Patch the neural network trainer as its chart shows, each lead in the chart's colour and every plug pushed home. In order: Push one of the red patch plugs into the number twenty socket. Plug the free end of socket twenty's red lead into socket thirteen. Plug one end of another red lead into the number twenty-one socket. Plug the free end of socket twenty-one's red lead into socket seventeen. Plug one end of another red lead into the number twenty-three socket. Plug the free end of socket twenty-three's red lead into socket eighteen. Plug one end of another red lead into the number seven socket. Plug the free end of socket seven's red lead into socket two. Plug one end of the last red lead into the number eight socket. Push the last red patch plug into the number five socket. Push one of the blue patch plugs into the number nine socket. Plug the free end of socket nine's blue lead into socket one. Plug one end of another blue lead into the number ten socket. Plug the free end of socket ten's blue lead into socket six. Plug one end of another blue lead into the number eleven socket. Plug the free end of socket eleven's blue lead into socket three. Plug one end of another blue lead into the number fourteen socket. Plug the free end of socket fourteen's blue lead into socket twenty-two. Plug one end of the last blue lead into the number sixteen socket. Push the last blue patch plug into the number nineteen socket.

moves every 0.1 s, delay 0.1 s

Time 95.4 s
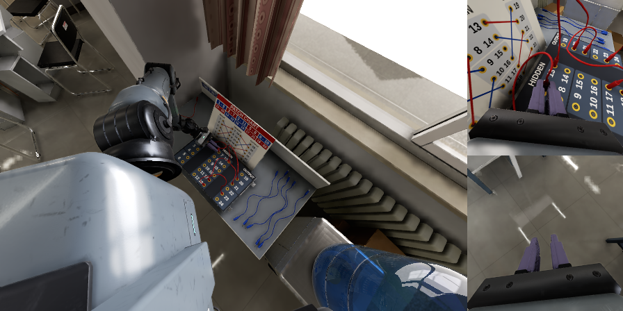C568 R389732214449586491472493596024e480649169 L476715344572556458450500414010e436601362 E574569

L501504500
L500504500
L500504500
L500503500
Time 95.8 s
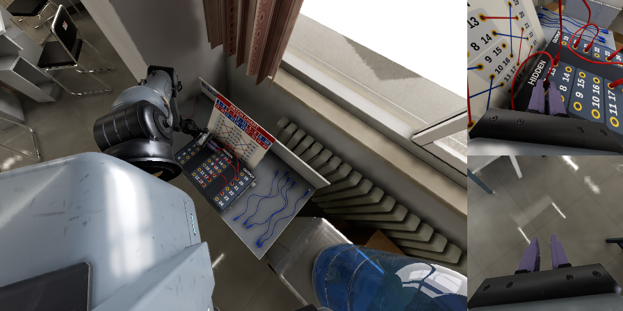C569 R389736212449586491471493595024e480654167 L475721342572556459450500413010e437608359 E574569

L500503500
hold
hold
L499507499501500501500
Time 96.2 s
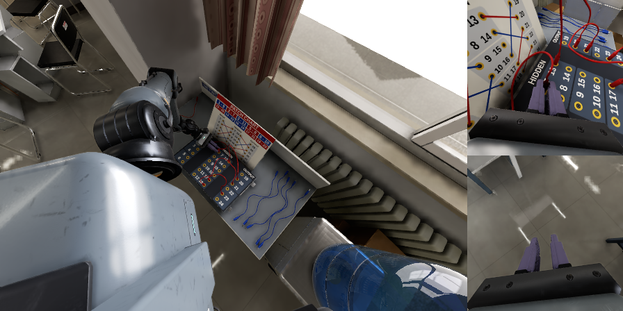C569 R389736212449586491471493595024e480654167 L475721342572555458450500413010e436609359 E574569

L499512499501500502500
L498514499502500503500
L498515498502500504500
L498515498502499505500
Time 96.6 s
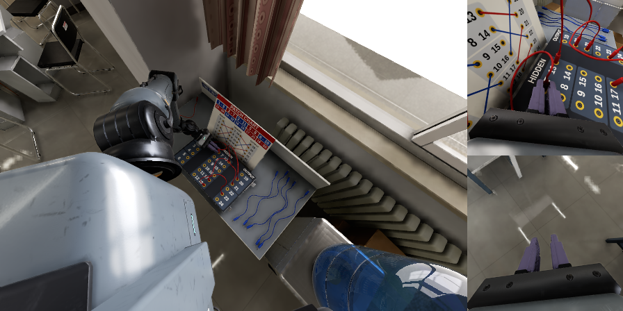C568 R389732214449586491472493596024e480649169 L476718344572555458449500414010e437607359 E574569

L498513498
hold
hold
L499506499501500503500
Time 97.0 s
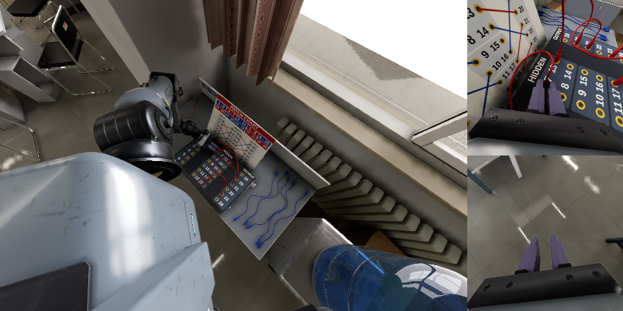C568 R389732214449586491472493596024e480649169 L476719344572555458449500414010e437607359 E574569

L499501500500500501514
L499500500
hold
hold
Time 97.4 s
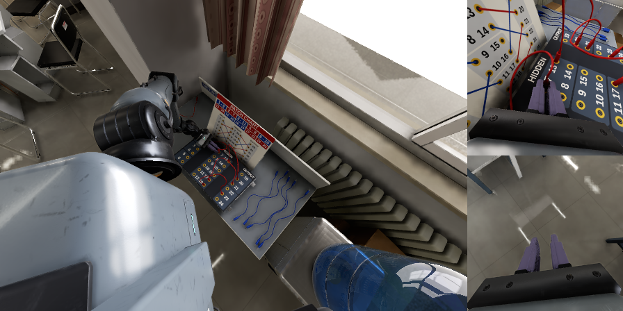C569 R389736212449586491471493595024e480654167 L475723342572555458450500414014e436612357 E574569

L500500500
hold
hold
hold
L496497503
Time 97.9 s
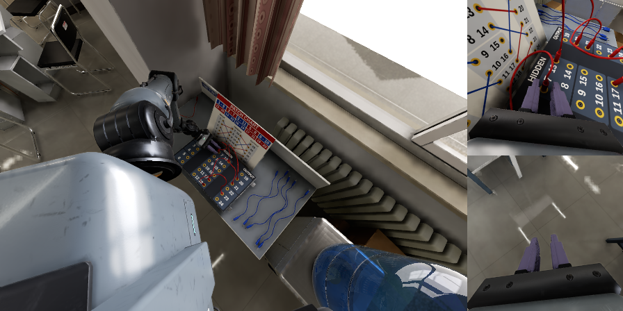C569 R389736212449586491471493595024e480654167 L475723342572556458450500414024e436611358 E574569

L492493505501500501500
L486488509503500505500
L483483512506500509500
L482478513508500513500
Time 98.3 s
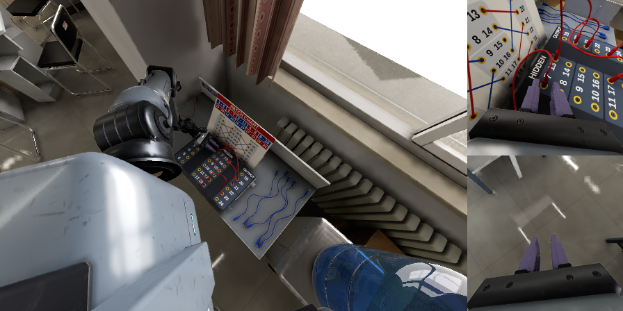C569 R389736212449586491471493595024e480654167 L472721344570559460450500413024e436605360 E574569

L481475511509500515500
L482470510509500516500
L482468512508501515500
L477472523508503514500
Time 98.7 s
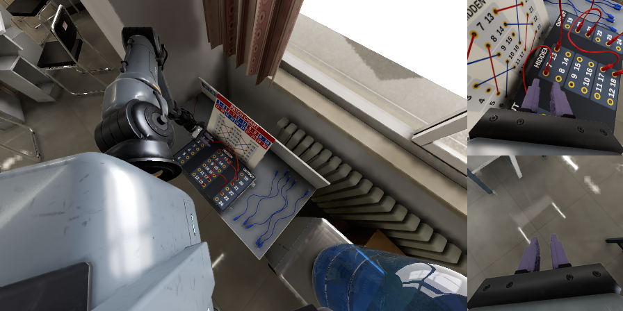C569 R389736212449586491471493595024e480654167 L463709349555578469450501413024e430579367 E574569

L470481534509506513500
L468490540511508515500
L469498541514509518500
L470503541516509519500
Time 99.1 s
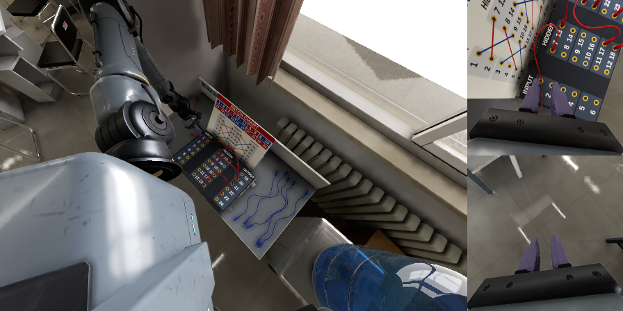C569 R389736212449586491471493595024e480654167 L451700363535591479443502418024e422561364 E574569

L470506542516510520500
L470508543516510520500
L470511541517509519500
L472519538517509518500
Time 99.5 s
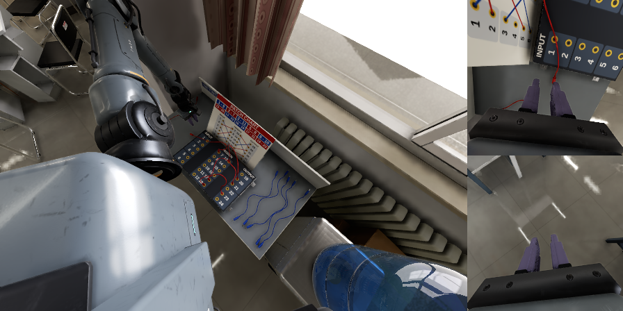C569 R389736212449586491471493595024e480654167 L438702381504600499431503428024e424559365 E574569

L474527534516508517500
L479530528512506512500
L483529521507503507500
L489522513504501503500
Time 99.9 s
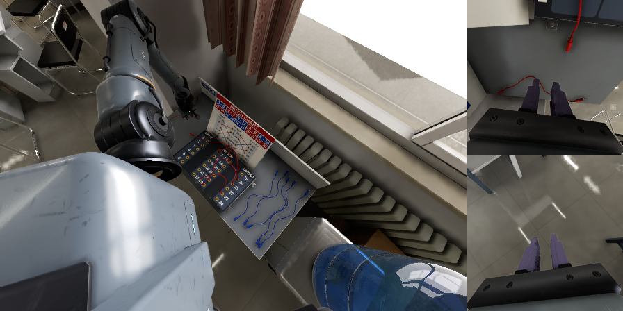C569 R390736212449586491471493595024e480654167 L427712396482596522422500437024e429571367 E574569

L494514507
L497507503
hold
hold
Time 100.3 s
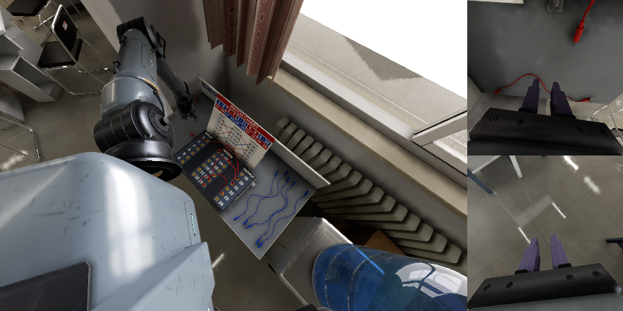C569 R389736212449586491471493595024e480654167 L423719401480595525422500438024e431579367 E574569

L499501495499498498500
L498502490498495496500
L496502487496489491500
L496502486494484485500
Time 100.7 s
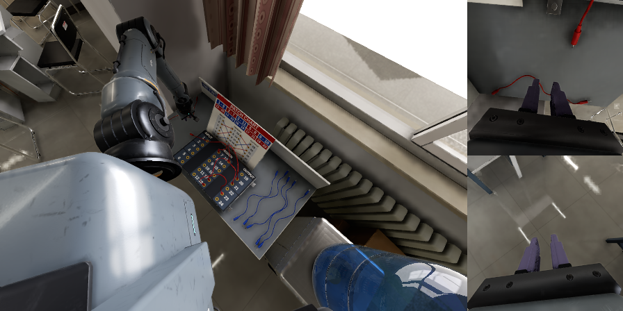C569 R389736212449586491471493595024e480654167 L423719399481595524423501436024e431578367 E574569

L496503486491479481500
L496503484490475478500
L497503484490475478500
L496503485490476479500
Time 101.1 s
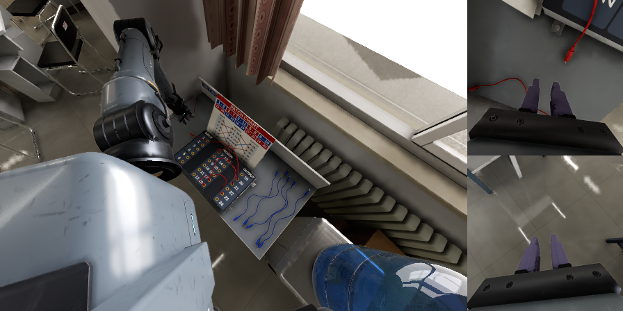C569 R389736212449586491471493595024e480654167 L421720392504600509450510414024e429578366 E574569

L496503485491477479500
L496502485492478480500
L497502485492480482500e491538486
L497503485493483485500
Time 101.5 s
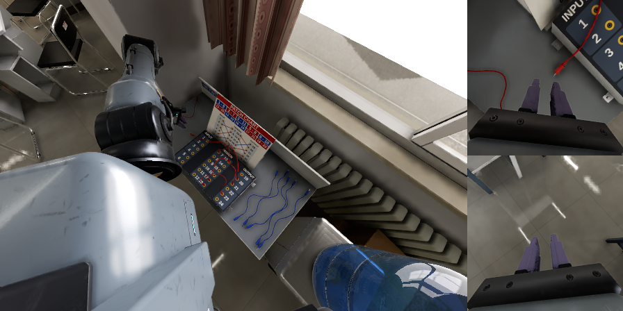C569 R389736212449586491471493595024e480654167 L419721385532595502486507401024e427589364 E574569

L499503485496490490500
L497502487499495495500
L499500494
hold
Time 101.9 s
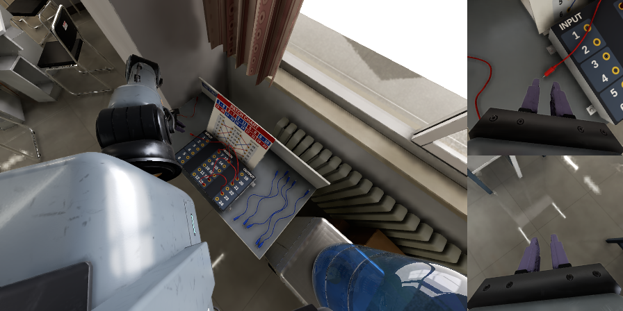C568 R389732214449586491472493596024e480649169 L418718381546589502503500400024e424596361 E574569

L500500500
hold
hold
hold
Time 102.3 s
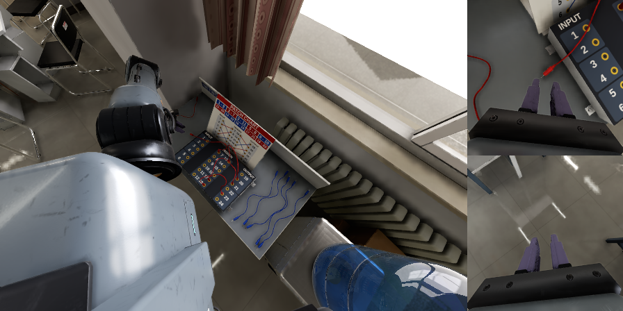C568 R389732214449586491472493596024e480649169 L418718381547588502504501400024e423596361 E574569

L503504501501506506500
L505507501503511512500
L508508502506516516500
L507510501507519519500
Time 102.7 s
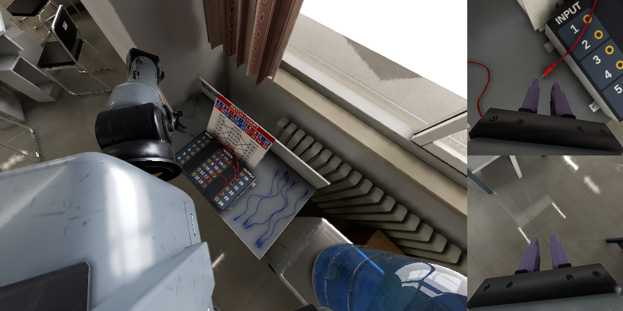C568 R389732214449586491472493596024e480649169 L420720381536593501492504400024e426591363 E574569

L508512501507522522500
L510512501507523525500
L511511500507523525500
L510510499507522523500
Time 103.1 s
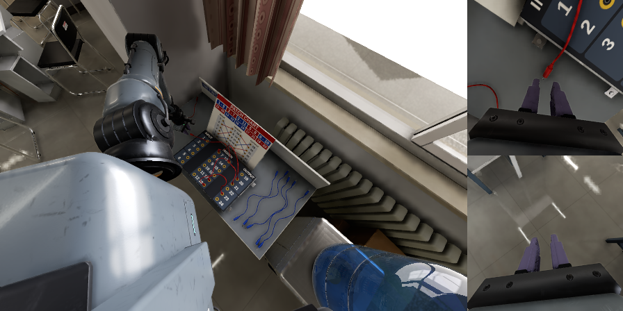C568 R389732214449586491472493596024e480649169 L424725381504600505458507410024e432582368 E574569

L508508498505516517500
L507506498503510510500
L504505499502505506500
L503505498501503503500
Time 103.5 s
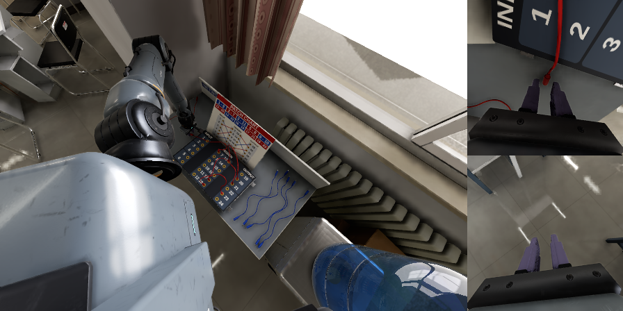C568 R389732214449586491472493596024e480649169 L427729381484598513439501421024e436584368 E574569

L503504498
L502503499500500500476
hold
hold
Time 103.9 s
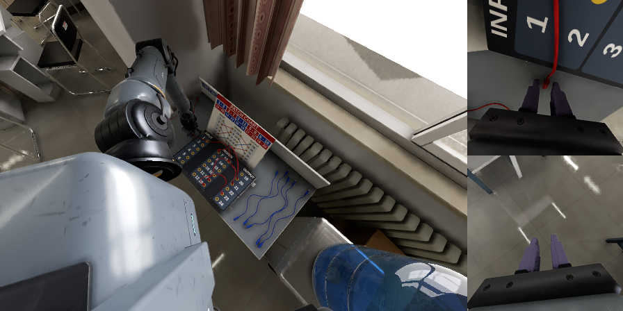C568 R389732214449586491472493596024e480649169 L428730380483598514437500422024e437586368 E574569

hold
hold
hold
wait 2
L501495499
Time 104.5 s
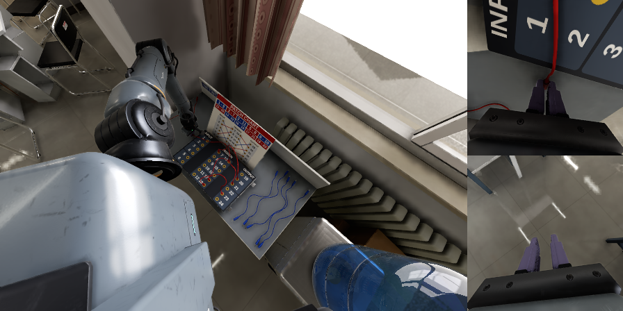C568 R389732214449586491472493596024e480649169 L428730380483598514437500422010e438586368 E574569

L503488497501499500500
L505477494503495498500
L507468492505490495500
L508465491509481489500
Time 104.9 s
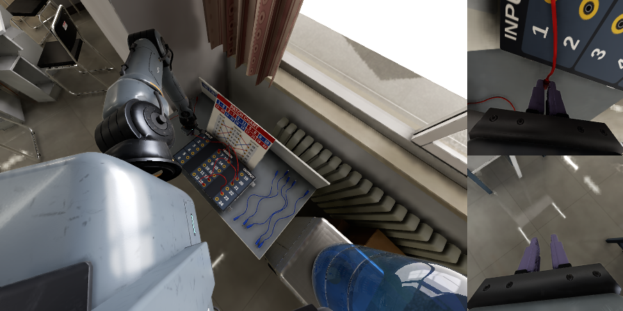C568 R389732214449586491472493596024e480649169 L430723378484597516442504419010e435581369 E574569

L509467490513472484500
L508470490513467481500
L509472490512466480500
L510473490511465480500
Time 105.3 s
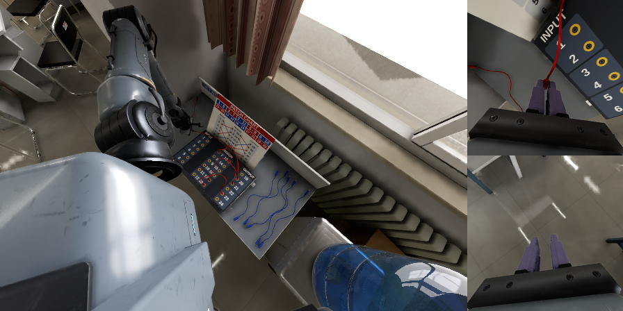C568 R389732214449586491472493596024e480649169 L434708374498595530485530406010e428567369 E574569

L511474488510465479500
L513477486509465479500
L515480484508464479500
L518485481507464479500
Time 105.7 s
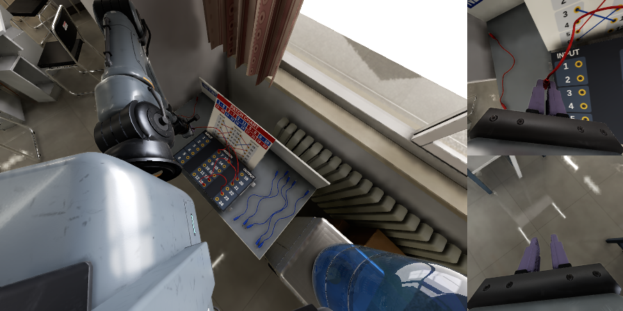C568 R389732214449586491472493596024e480649169 L439697368507589546546538420010e426563368 E574569

L520490479507464478500
L519498480507465479500
L516508482506465480500
L512523487506467481500e523553497
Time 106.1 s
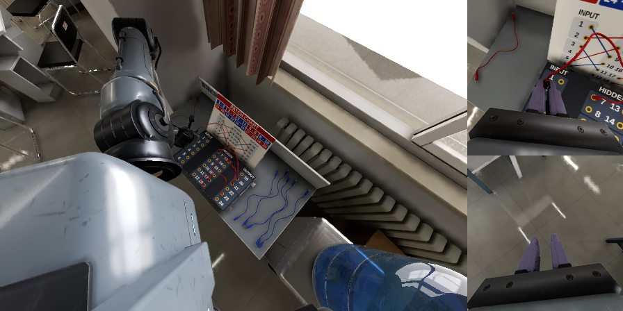C568 R389732214449586491472493596024e480649169 L447694359506581558590521462010e429573368 E574569

L508535492505471483500
L505538496504481489500
L501535498502491495500
L500526499500497498500
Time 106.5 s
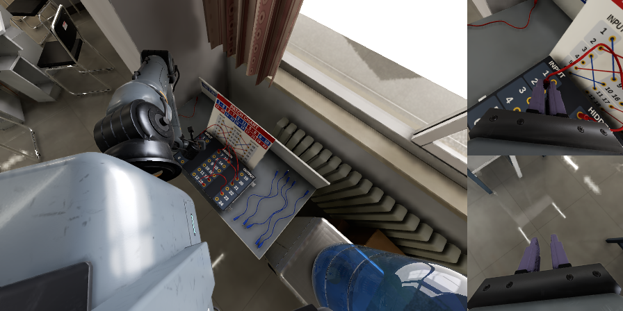C568 R389732214449586491472493596024e480649169 L450708356500576565600501498010e437593366 E574569

L500516499
L500507500
L500502500
hold
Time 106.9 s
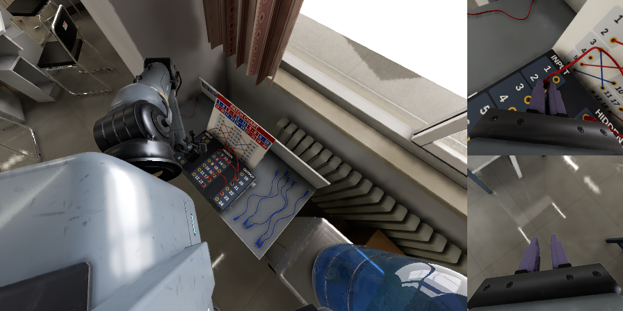C568 R389732214449586491472493596024e480649169 L450714356500576565600500500010e438598364 E574569

hold
L500502499
L500505499
L500505500
L500504500
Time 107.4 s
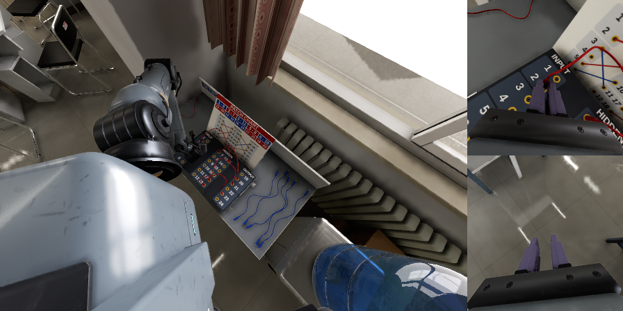C568 R389732214449586491472493596024e480649169 L450715356500576564600500499010e438598364 E574569

L500503500
L500504500
L500505499
L500504499
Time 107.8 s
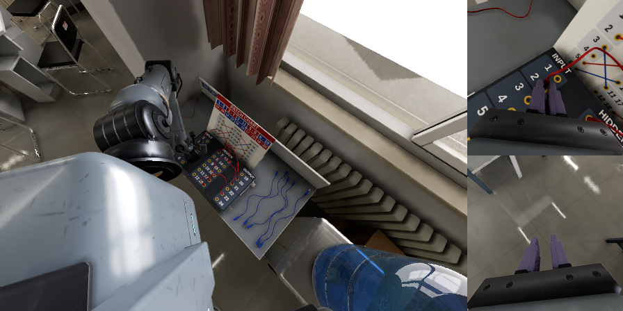C568 R389732214449586491472493596024e480649169 L450717356500576565600500500010e438599363 E574569

hold
hold
L500505499
L500507499497500500500
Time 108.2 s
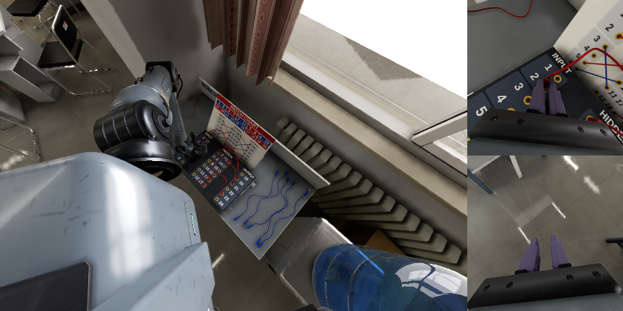C568 R389732214449586491472493596024e480649169 L450717356500576565600500500009e438600363 E574569

L500511498491500500500
L500514498487501500500
L500515498488501499500
L500515498
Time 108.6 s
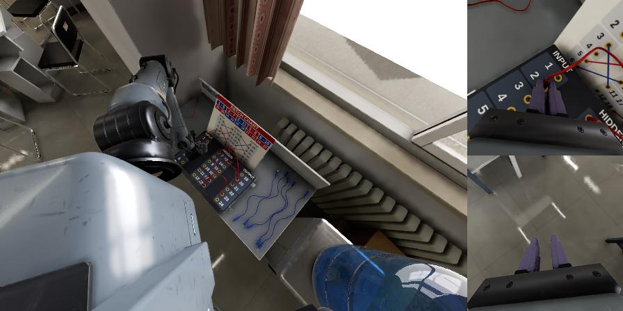C568 R389733215449586491472493596024e480649169 L450718356500581558600501500010e435596364 E574569

L501516497502501500500
L500517495508501500500
L500517494505501500500
L500518493
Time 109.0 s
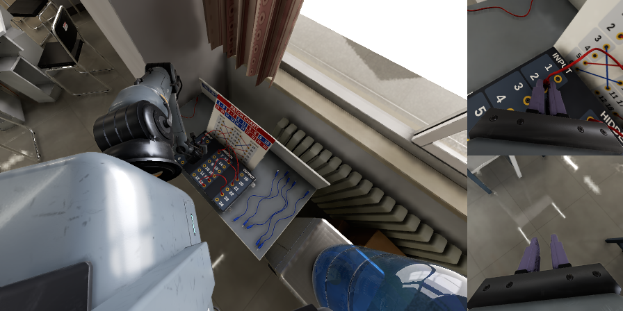C568 R389732215449586491472493596024e480649169 L450718356499574567600500500011e437601362 E574569

L500518493494501499500
L500517494492501499500
hold
L501512496494501500500
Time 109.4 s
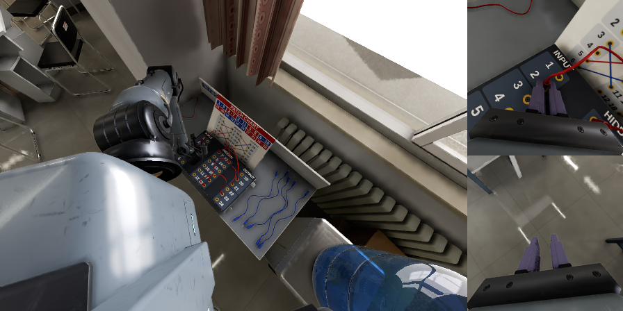C568 R389732214449586491472493596024e480649169 L450720356499576566600500500010e438603361 E574569

hold
hold
L500513495
L500514494494501499500
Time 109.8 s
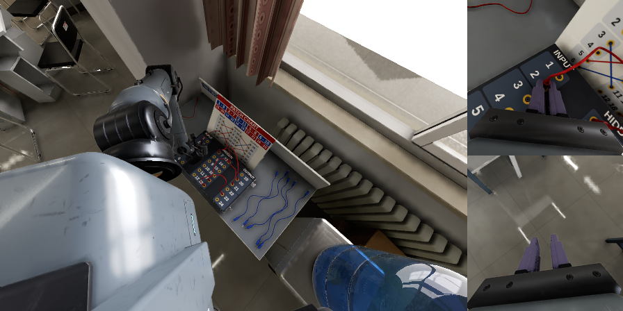C568 R389732215449586491472493596024e480649169 L450720356499576565600501501010e437602362 E574569

L500515494
hold
hold
hold
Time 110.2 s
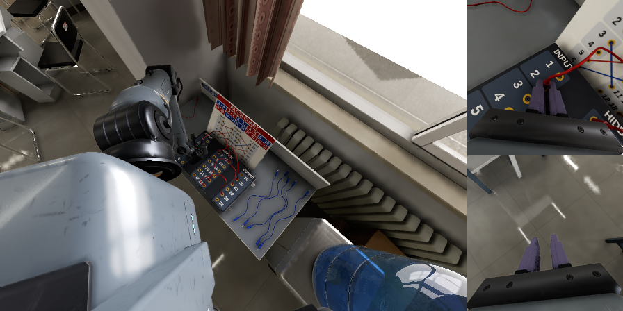C568 R389732215449586491472493596024e480649169 L450721355499576565600500501010e437603361 E574569

hold
L500507497497501500500
L500501499499501500510
L500500500499501500506
hold
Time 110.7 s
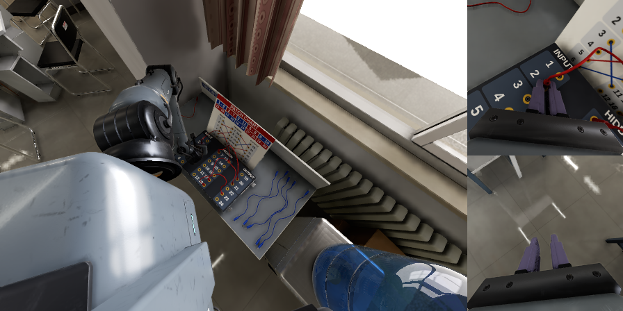C569 R389736212449586491471493595024e480654167 L449725354500576565600500500010e437607360 E574569

hold
L500499500500500500500
L500496500
L500493500
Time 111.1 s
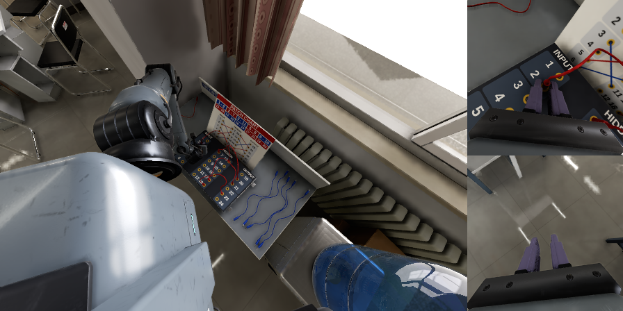C568 R389732214449586491472493596024e480649169 L450720356500576565600500500016e437602362 E574569

hold
hold
L500500500
L500500500500500500483
hold
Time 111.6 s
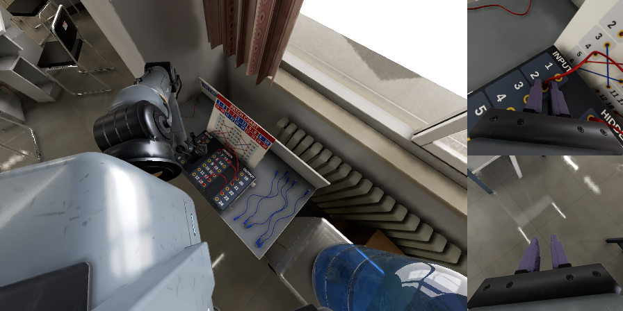C568 R389732214449586491472493596024e480649169 L450718356500576564600500500016e437600363 E574569

hold
hold
hold
hold
hold
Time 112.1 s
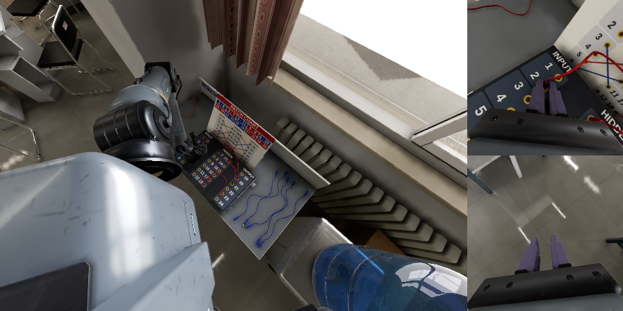C568 R389732214449586491472493596024e480649169 L450718356500576564600500500010e437600363 E574569

hold
L500502500499500500500
L500504500498500500500
L501506499493500500500
L501508498488501500500
L500509499489501500500
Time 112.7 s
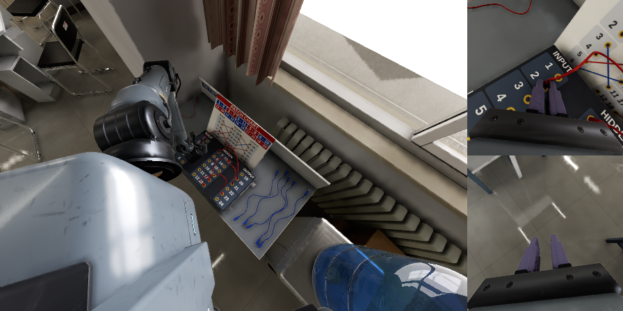C568 R389732214449586491472493596024e480649169 L450718356499578562600501500010e436598363 E574569

L500510499
L500511497504500499500
L500512495510501499500
L500511495507501500500
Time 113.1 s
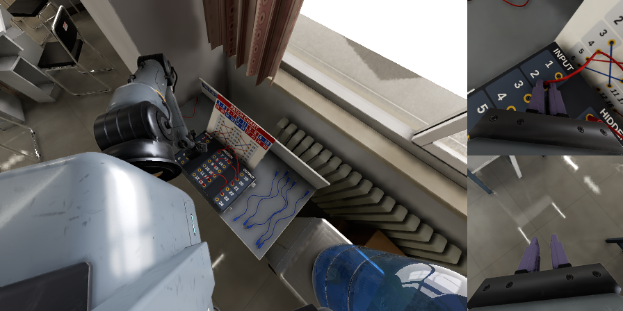C568 R389732215449586491472493596024e480649169 L450719356500581559600500500011e435597363 E574569

L500511495
L500511497496500500500
L500512497494501500500
hold
